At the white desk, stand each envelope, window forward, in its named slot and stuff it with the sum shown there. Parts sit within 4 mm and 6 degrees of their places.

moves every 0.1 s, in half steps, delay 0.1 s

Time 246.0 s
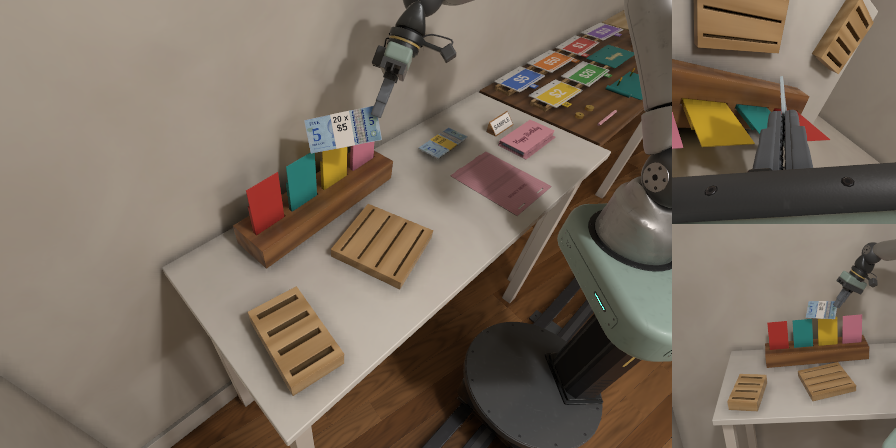C547 R519608430463581454469443424002e628542445

R491454510465570466500e494466458
R491460510465570466500
R489464512465568466500
R489470512465568466500
R489476512463568466500
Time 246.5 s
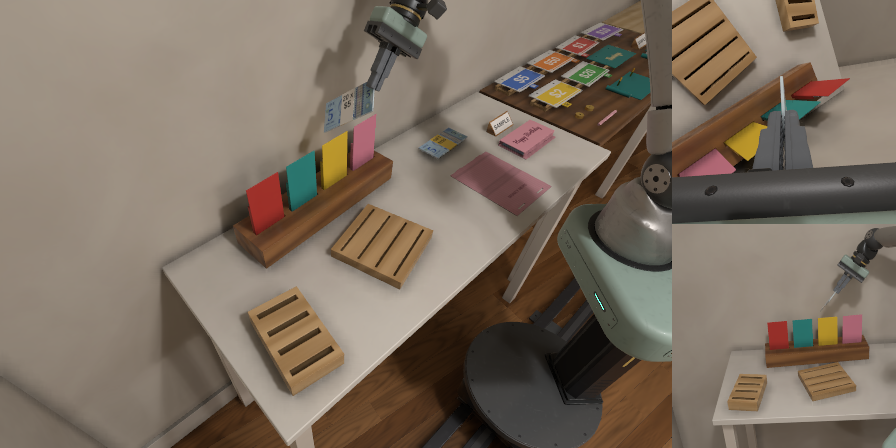C547 R516596433459578453417447484002e626534435

R489480510461568467500
R489484512460566465500
R487488513463564466500e490498497
R489492512464560468500e498504505
R493494509470548474500e499506511
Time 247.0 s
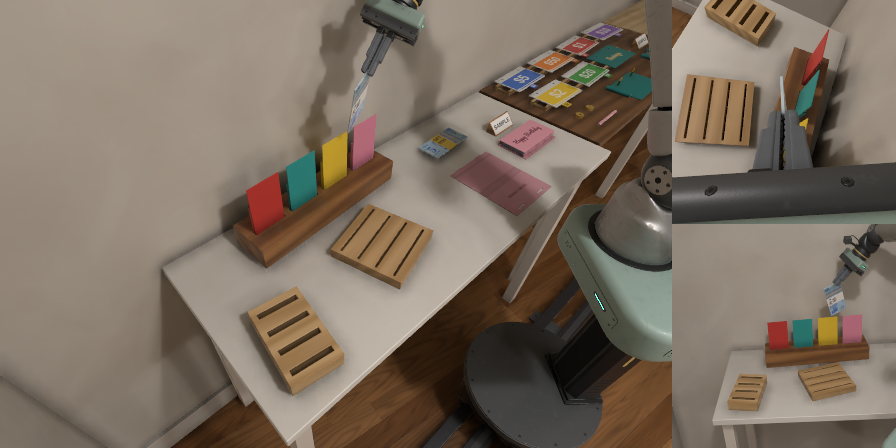C547 R514592436455576453415479548002e624533433

R494498506480532484500
R497498503490516491500
R498500501497506497500
R500500500
hold
